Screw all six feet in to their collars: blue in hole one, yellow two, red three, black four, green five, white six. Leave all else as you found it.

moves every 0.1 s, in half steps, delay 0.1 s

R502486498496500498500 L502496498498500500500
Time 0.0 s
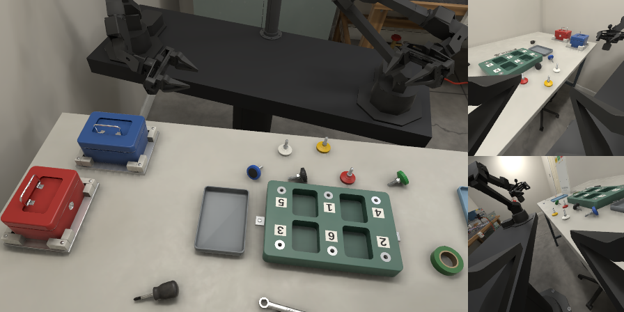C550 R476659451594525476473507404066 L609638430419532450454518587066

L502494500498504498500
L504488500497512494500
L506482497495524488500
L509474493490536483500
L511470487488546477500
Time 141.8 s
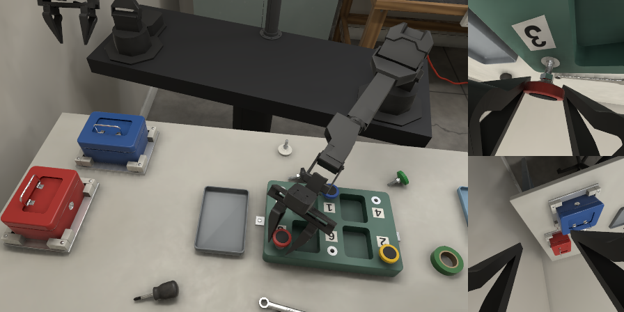C550 R397627449493580441599500487066 L529669328453566442581506441043

L451464516494498503500
L423466489496500504500
L431466474
L435466488494506505500
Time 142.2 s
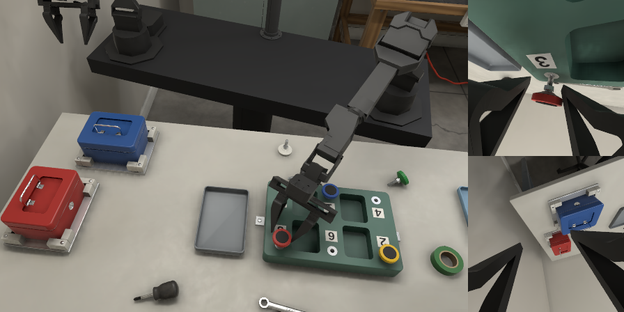C550 R397627449493580441599499487066 L529670332456568441583506445043

hold
hold
hold
hold
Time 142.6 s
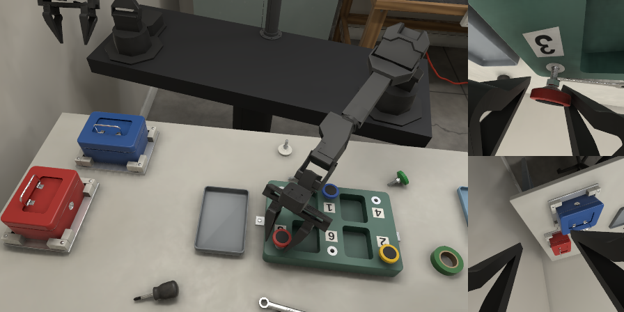C550 R397627449493580441599500487066 L526670328457568441584505446043

L439464491492510505500
L429460466
L457448446
L501436444491506509500
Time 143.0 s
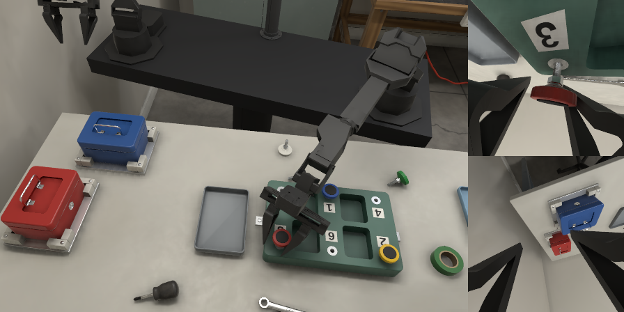C550 R397627449493580441599499487066 L524670325457568441583504444043

L542430474
L573438508491498509500
L576438546
L572436564488498505500
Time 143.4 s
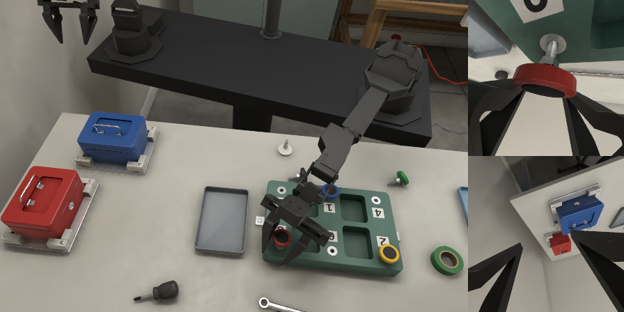C550 R397627449493580441599500487066 L525669322453567442581506442043

L538442565488498503500
L495448555
L455460518494498503500
L422466485496500504500
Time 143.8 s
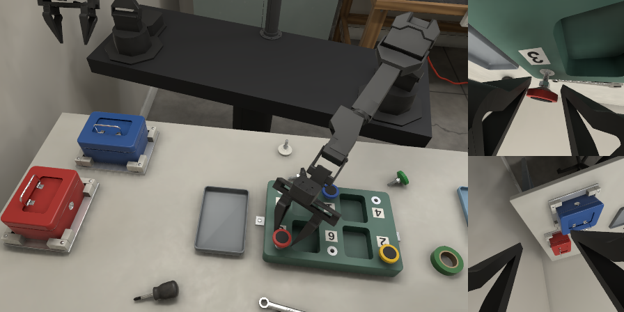C550 R397627449493580441599500487066 L531670332455567442582505443041

L415464445494502503500
L411462429
L452450432490508505500
L501438442491508507500
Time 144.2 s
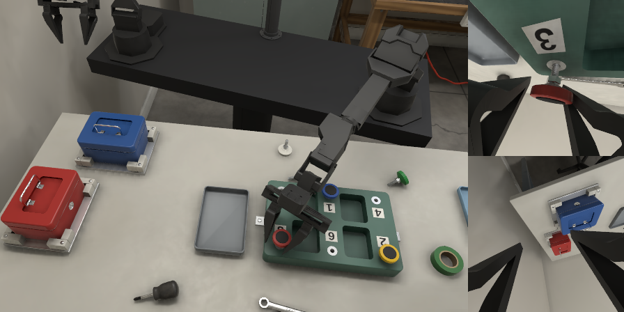C550 R397627449493580441599499487066 L525670325457568441583505445042

L546434476491504509500
L575444509491500509500
L574444548
L572444564
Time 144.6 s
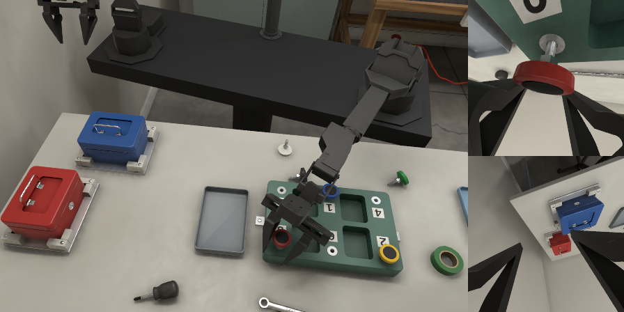C550 R397627449493580441599500487066 L525669322453567442581506442043

L538446563
L495450553490496503500
L455460516494496503500
L422466483496500502500
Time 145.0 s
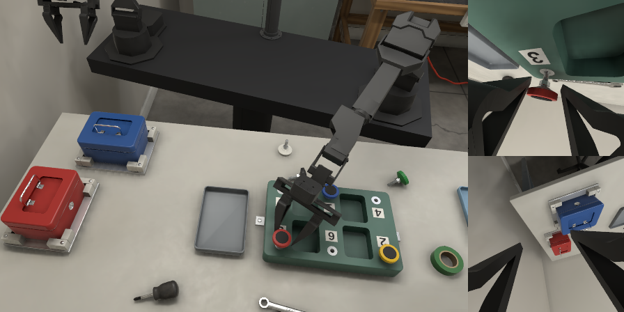C550 R397627449493580441599500487066 L532670332454567441582506443041

L417468445
L414464431492508503500
L452446432490508505500
L499428442489506507500
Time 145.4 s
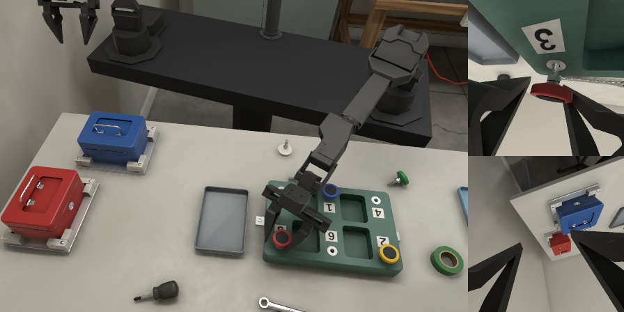C550 R397627449493580441599499487066 L525670325457568441583505445043

L542428474
L571446510
L575450550
L570448568
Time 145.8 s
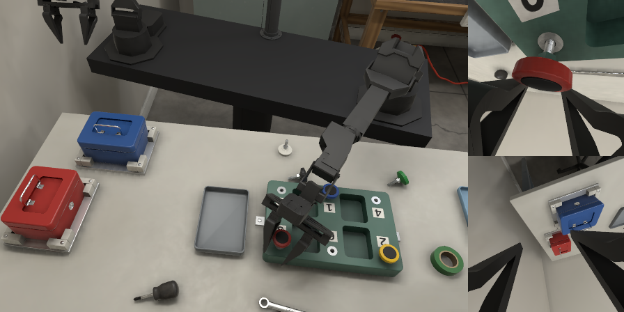C550 R397627449493580441599500487066 L525668322454567442581506442043

L540452565
L497456553
L455468516494498503500
L424470481496500504500
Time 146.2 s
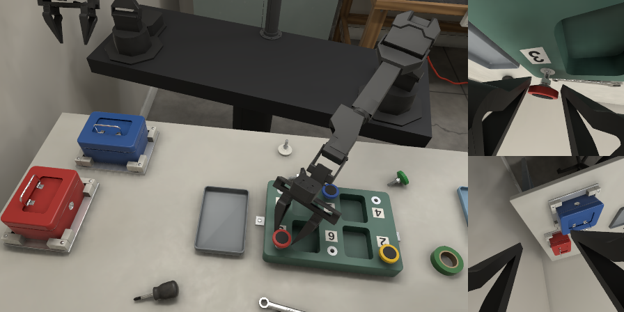C550 R397627449493580441599500487066 L532670332455567441582505443041

L417470443496504502500
L411464429
L450446432490508505500
L499428442489506509500
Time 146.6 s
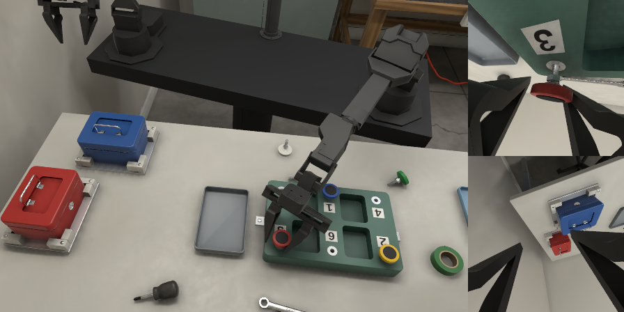C550 R397627449493580441599499487066 L525670325457568441583505444043

L544428476
L575446507
L576446546
L572444564
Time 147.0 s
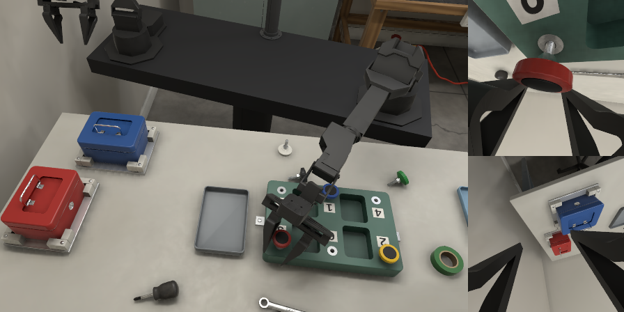C550 R397627449493580441599500487066 L525669322453567442581506442043

L540446563
L497452554490496503500
L455462518494496503500
L427470488496500502500
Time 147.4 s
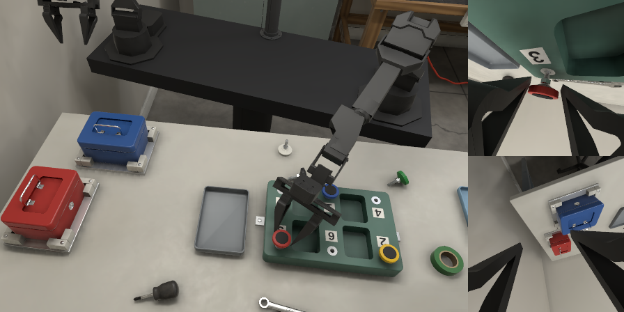C550 R397627449493580441599500487066 L531670332454567441582506443041

L429470474
hold
hold
hold
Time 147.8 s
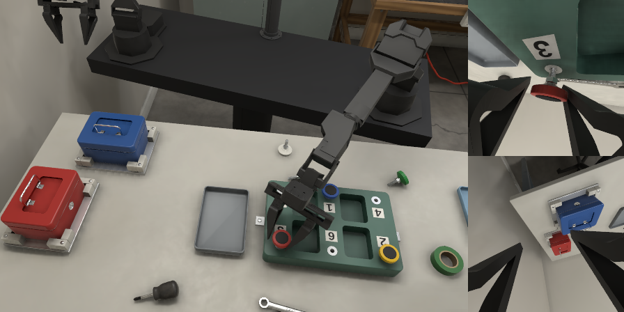C550 R397627449493580441599499487066 L527670328457568441583505445043

hold
hold
hold
L441468495
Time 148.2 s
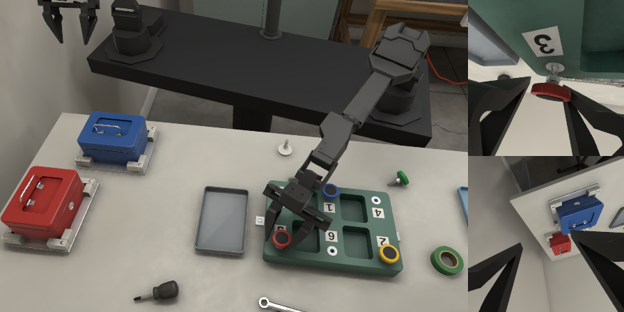C550 R397627449493580441599500487066 L527670328457568440583505445043

L431464470494508505500
L457444450492508505500
L501428446491508507500
L544428474489504509500
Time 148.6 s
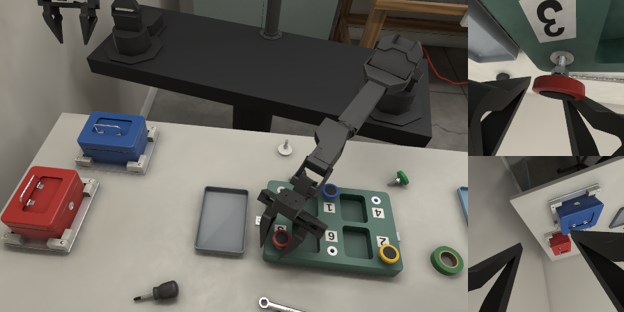C550 R397627449493580441599499487066 L523670323456568441583504444042

L577450505
L578452545
L570448566
L540450563
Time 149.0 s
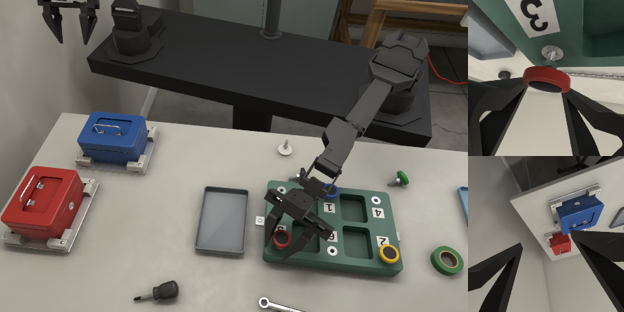C550 R397627449493580441599500487066 L527669325453566442581506441043

L498456550492496503500
L457466514496498502500
L428470480496500502500
L417470447
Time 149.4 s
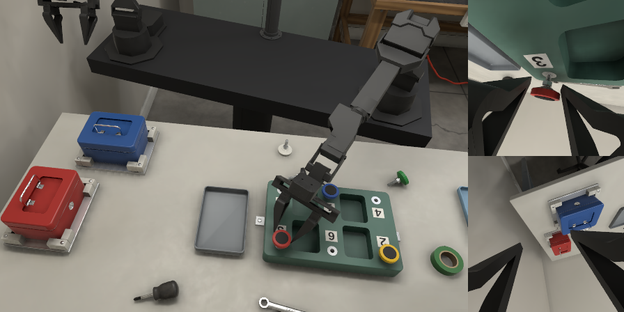C550 R397627449493580441599499487066 L531670333455567441582506444043

L416464435492506503500
L456446436492508505500
L505428443491506507500
L548430474
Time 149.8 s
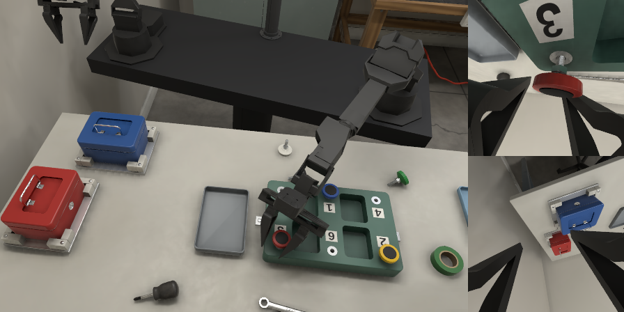C550 R397627449493580441599499487066 L523669324456568441582504443041

L577450505
L574452546491498507500
L568450568
L540454563
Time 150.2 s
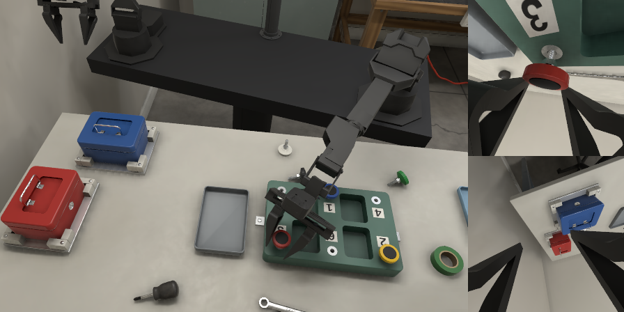C550 R397627449493580441599500487066 L527668325452566442581507441043

L497460553492496501500
L453472518496498502500
L424474485498500502500
L413474449496504502500
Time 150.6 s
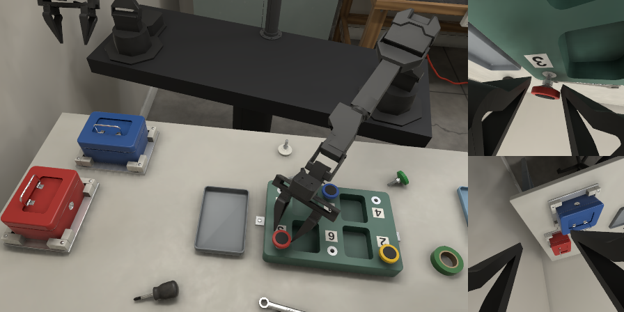C550 R397627449493580441599499487066 L531670334455567441582506444043

L410468436
L448448438490508505500
L495428446491506507500
L540428476489504509500
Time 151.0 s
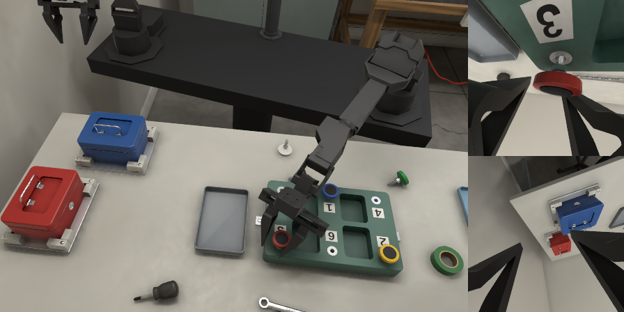C550 R397627449493580441599499487066 L524670325456568441583505444042

L573448508
L578452545
L568444566
L537448561
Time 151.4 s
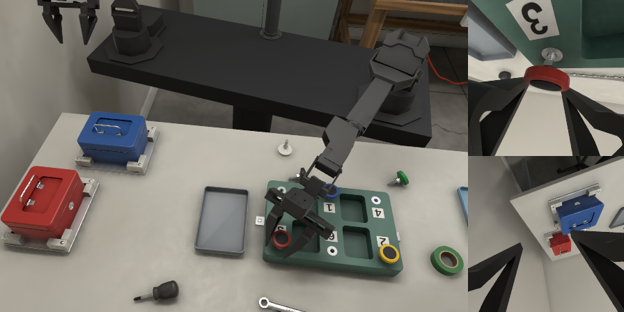C550 R397627449493580441599500487066 L527669326453566442581506441043

L494454549492496503500
L455466516494498503500
L426472484496500502500
L417472449
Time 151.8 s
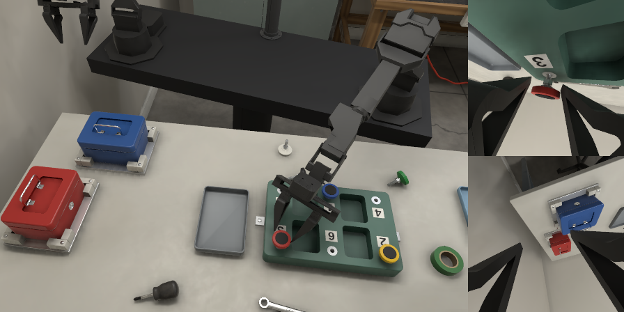C550 R397627449493580441599499487066 L531670334455567441582506444043

L416468435494506503500
L454452438492508505500
L503436444491506507500
L546434474
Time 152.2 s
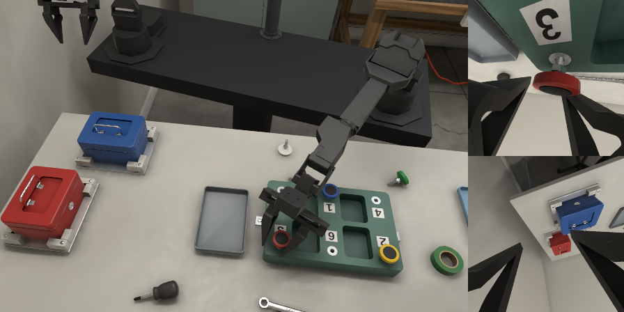C550 R397627449493580441599499487066 L523669324456568441582505444042

L573446504
L572448544493498507500
L570448564
L539454561
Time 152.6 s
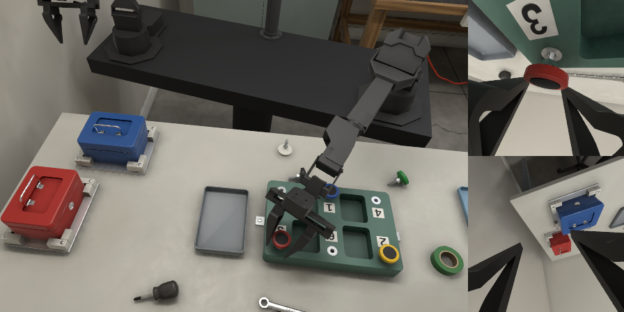C550 R397627449493580441599500487066 L527668326452567442581507441043

L498460550
L457472516494498503500
L431474486496500502500
L433472474
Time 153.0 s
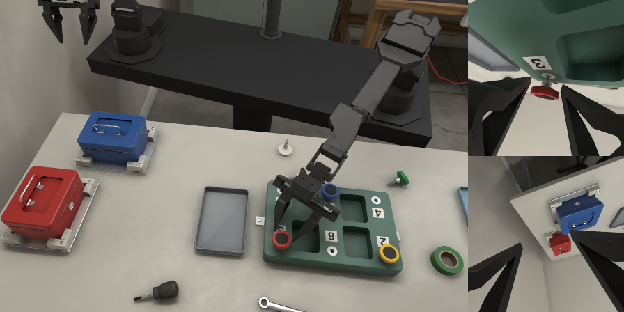C550 R397627449493580441599499487066 L531670334455567441582506443043

hold
hold
hold
hold
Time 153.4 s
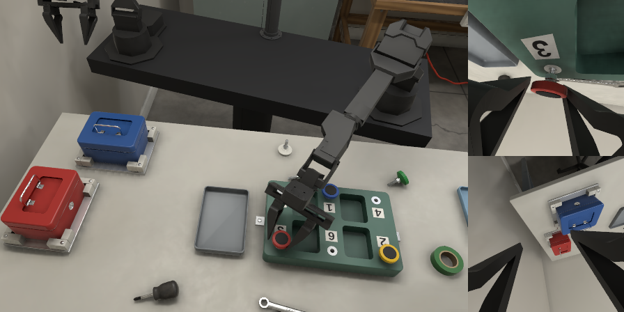C550 R397627449493580441599499487066 L528670329457567440583505445043

hold
L443470493496508504500
L433466470
L459450447493508507500
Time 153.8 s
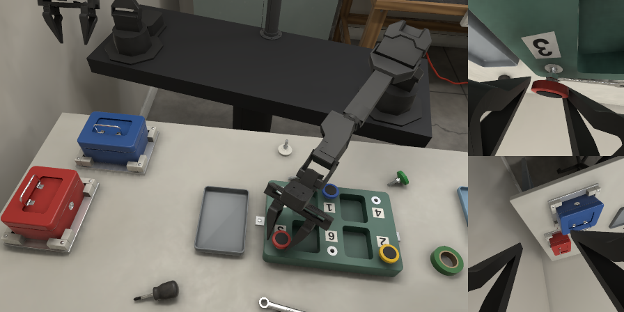C550 R397627449493580441599499487066 L527670328457568440583505445043

L503432446491506509500
L542428472489502509500
L575444503
L576446544
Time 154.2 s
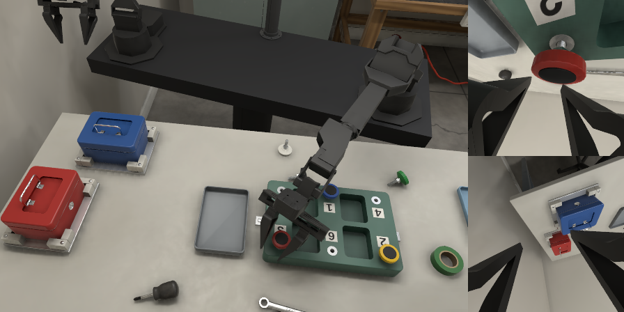C550 R397627449493580441599500487066 L523668322454567442581504441041

L570446564
L539450559490498503500
L496456549
L455466516494498503500
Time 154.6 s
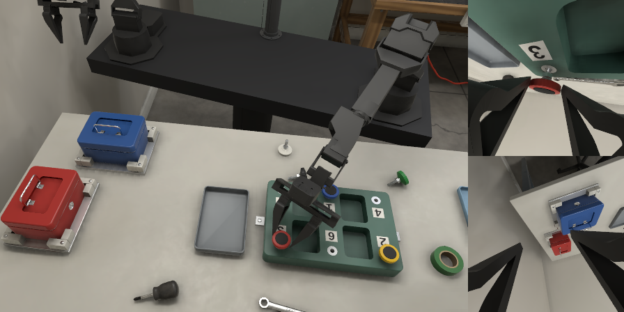C550 R397627449493580441599500487066 L531669331453566442581506441042

L427472486496500502500
L416472453
L414470439
L451454440492506505500
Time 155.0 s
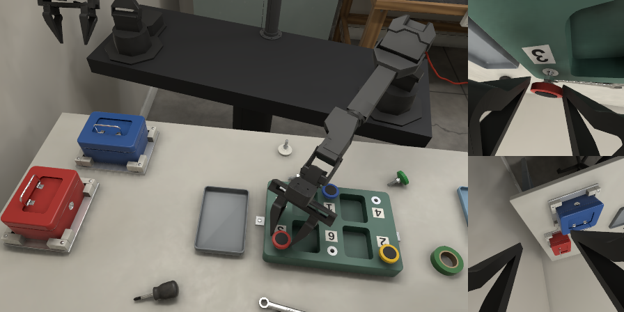C550 R397627449493580441599499487066 L528670329456568441583505445043

L499436446491506507500
L540434476
L573444506491500507500
L574446542
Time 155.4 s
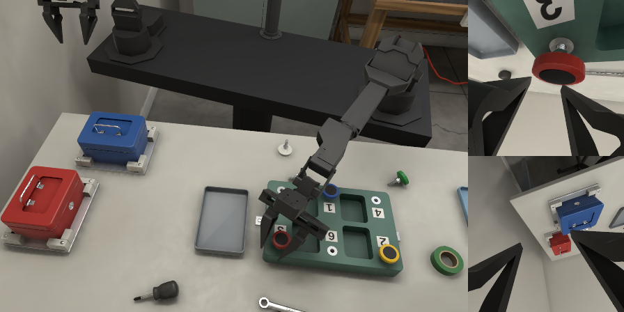C550 R397627449493580441599500487066 L524669322454567441581504442041

L569444558
L537446557
L494452549492496503500
L455464516494496503500
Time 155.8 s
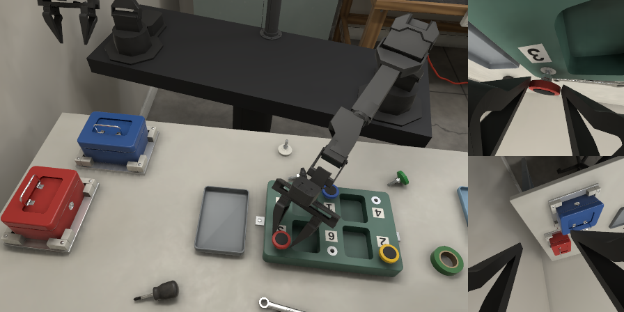C550 R397627449493580441599500487066 L531670332453566442581506441042

L427470486496500502500
L419470451
L416466437
L452452438492508505500
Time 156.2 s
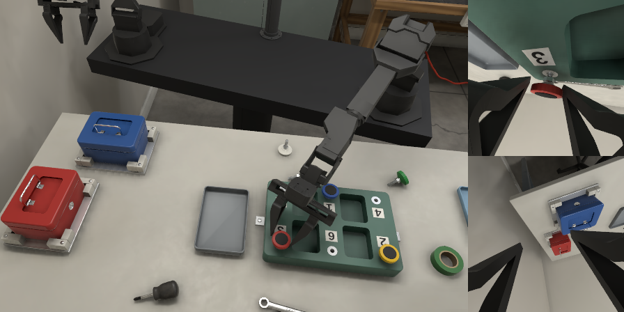C550 R397627449493580441599499487066 L528670330457568440584505445043

L499438446491508507500
L542434476491504509500
L571444506
L570444542
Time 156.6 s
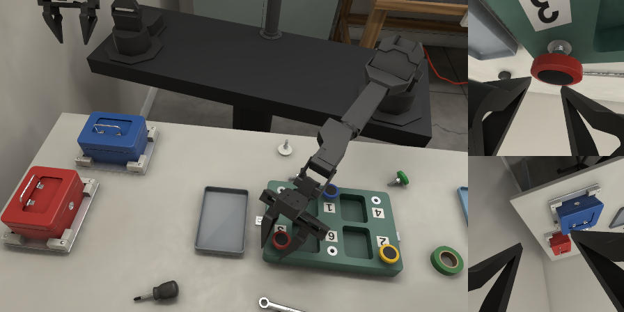C550 R397627449493580441599500487066 L525669322454567442581504441041

L567442558488498505500
L535442559
L492446551490496503500
L454460520494498503500
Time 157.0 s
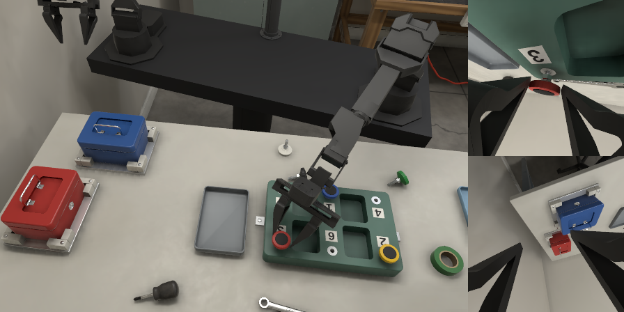C550 R397627449493580441599500487066 L531670332453567442581506441042

L425468489496502502500
L417468451494504503500
L416466435
L450454436490508505500
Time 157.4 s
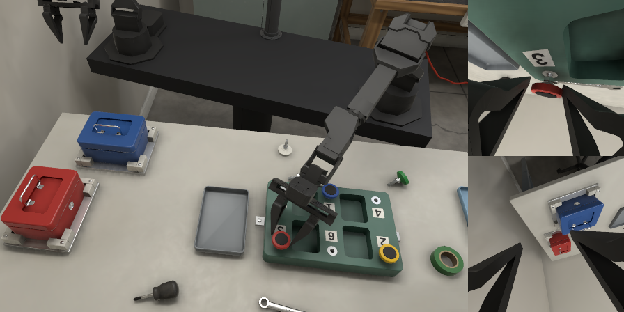C550 R397627449493580441599499487066 L529670330457568441583505445043

L497440442491506507500
L538434473491504509500
L569444504
L574448542493498507500
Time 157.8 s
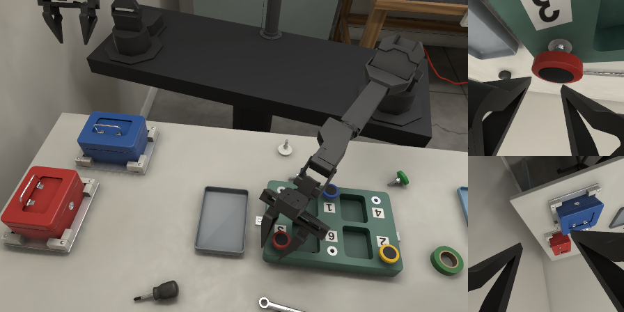C550 R397627449493580441599499487066 L524668323454567441581504442041

L570446562
L541450559
L500452548
L459466516494496503500
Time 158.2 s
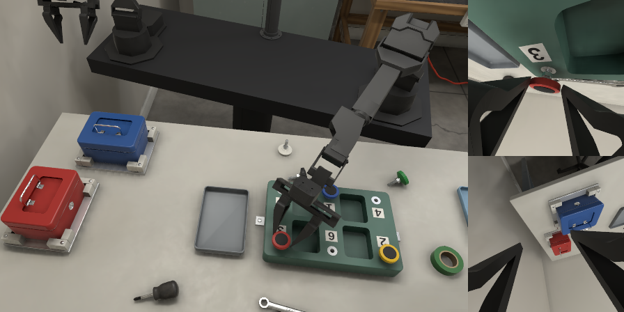C550 R397627449493580441599500487066 L531669332453567442581506441042

L431472486496500502500
L435474474
hold
hold
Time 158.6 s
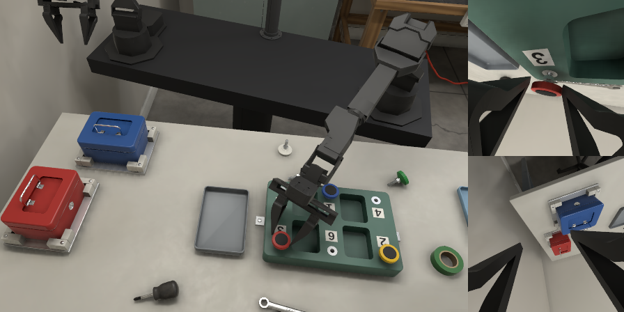C550 R397627449493580441599499487066 L529670330457568441583505445043

hold
hold
hold
L443472495
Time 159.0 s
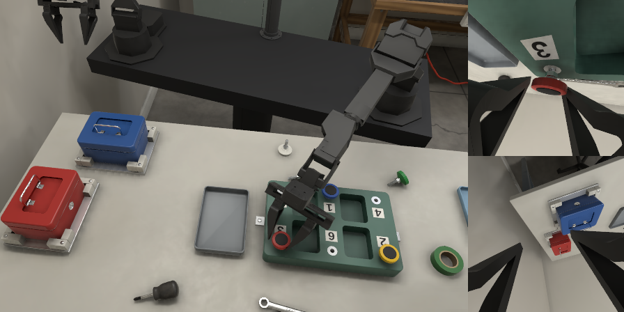C550 R397627449493580441599499487066 L528670329457567440583505445043

L435470472496508504500
L462460451494508505500
L504450449493506507500
L544444474491502509500
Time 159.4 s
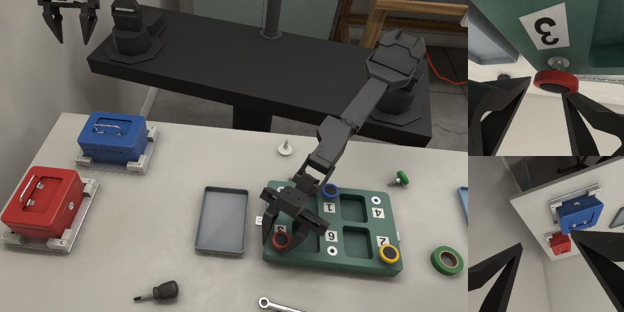C550 R397627449493580441599499487066 L524670325456568441582504443042

L573448504
L572446540
L569444556
L535444557
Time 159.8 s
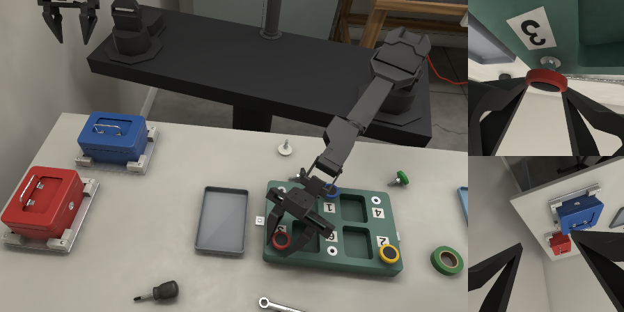C550 R397627449493580441599500487066 L528670327453567442581506441043

L492448549
L455462518492498503500
L427470486494502503500
L422470453494504503500
